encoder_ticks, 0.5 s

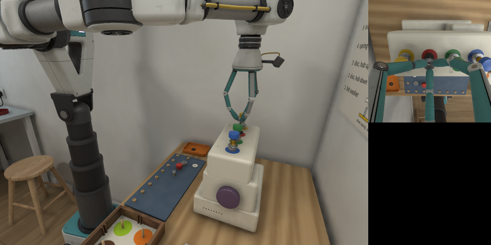R joints 95 19 -92 56 -87 91 -12, 666 -62 292, 0 0 -100, -66 -75 0, 12, tips 0 -12 198, 11 7 199, -11 6 199. Torso joints 420. Base. Camera 615 -671 500, -20 91 -36, 98 22 1
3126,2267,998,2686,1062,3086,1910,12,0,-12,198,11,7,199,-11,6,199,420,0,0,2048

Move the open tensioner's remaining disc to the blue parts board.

3153,2325,983,2904,1087,3078,2069,0,0,-1,194,-6,-3,192,6,-3,192,418,0,0,2048
